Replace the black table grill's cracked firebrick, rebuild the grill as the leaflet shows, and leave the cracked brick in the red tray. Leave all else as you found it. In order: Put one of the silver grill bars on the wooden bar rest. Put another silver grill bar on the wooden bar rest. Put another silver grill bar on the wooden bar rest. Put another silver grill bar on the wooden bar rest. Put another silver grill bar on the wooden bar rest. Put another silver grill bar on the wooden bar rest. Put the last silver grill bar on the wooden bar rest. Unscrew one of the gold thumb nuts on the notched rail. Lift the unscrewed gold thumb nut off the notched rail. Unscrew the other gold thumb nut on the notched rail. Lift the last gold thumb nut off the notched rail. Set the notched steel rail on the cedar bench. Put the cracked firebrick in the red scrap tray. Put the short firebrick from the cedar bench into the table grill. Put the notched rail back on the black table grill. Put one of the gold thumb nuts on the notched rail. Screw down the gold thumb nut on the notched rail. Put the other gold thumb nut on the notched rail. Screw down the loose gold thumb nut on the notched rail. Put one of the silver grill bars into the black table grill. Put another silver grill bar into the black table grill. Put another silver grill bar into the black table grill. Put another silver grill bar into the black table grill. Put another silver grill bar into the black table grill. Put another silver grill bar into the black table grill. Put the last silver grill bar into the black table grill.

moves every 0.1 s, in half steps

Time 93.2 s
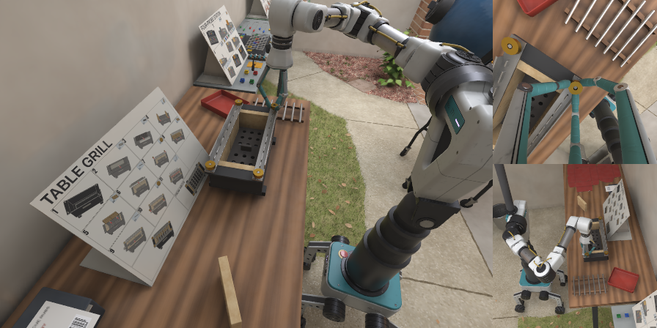C545 R528616444500600500600500498020t500485698i516508699m486509699e602560496

R503496499500358500500e503514503
R503496499500398500500
hold
R502496501500480500500
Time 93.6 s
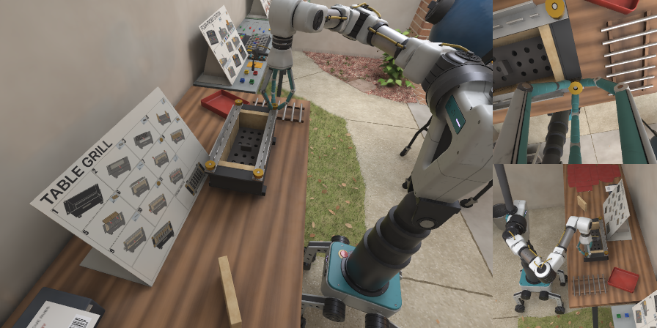C545 R528616444500600500581500559020t500485698i515509699m486509699e602561496

hold
hold
hold
R502496501500500500500t500513496i481489493m518492494
R502496501500498500500t500501500i500500501m500500501
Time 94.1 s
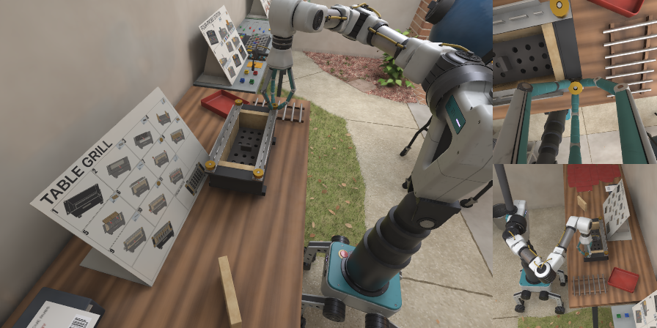C545 R528616444500600500579500562020t500484699i515509700m486509699e602561496

R502494501t500499500i501500500m499500500
R501490498t500499499i501501499m499501499
R501484498500506500500t500499499i502501499m499501499
R501478498500518500500t500499500
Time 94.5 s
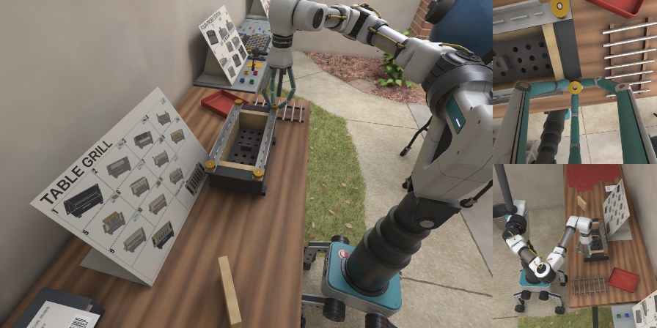C545 R528615444500600499579500562026t500481698i517510699m483510699e602561496

R501478496500556500500t500495500i505503500m496503500
R501482496502596501500t500495501m496502500e503482499
R501488496502626501500i502502500e504482499
R501492496500636500500e506484500
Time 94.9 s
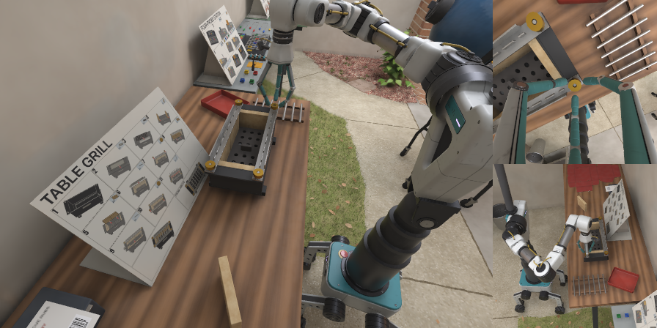C545 R528613444500600500598500521036t500476699i522512699m479512699e602558496

R501494496500640500500t500499500e509488503
R501498498500640500500
R501498498500642500500
R501496498500642500500e504490499
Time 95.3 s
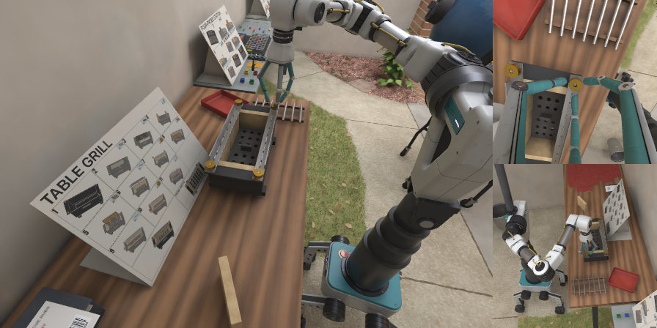C545 R528612444500600500587500451036t500475699i521513699m479512699e602556496

R503496497500642500500
R503496497500640500500
R501498496500640500500e506486500
R501498496501640498500
